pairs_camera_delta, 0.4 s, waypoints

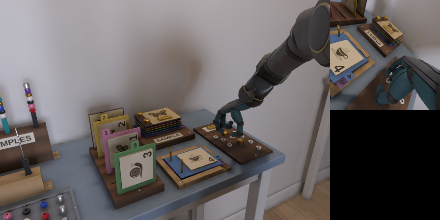R 174 72 703, -4 98 17, -61 -16 77, 17, tips 14 18 91, 15 58 91, 5 37 63. Base. Camera 399, -2 -92 -40

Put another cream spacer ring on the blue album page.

position x=+10 y=+2 z=+11 rotation rx=+12.5 ry=-19.5 rz=-9.0 grip=-3 thumb thumb_x=+0 thumb_y=+2 thumb_z=+0 index index_x=+0 index_y=-1 index_z=+0 middle middle_x=+0 middle_y=+0 middle_z=-1
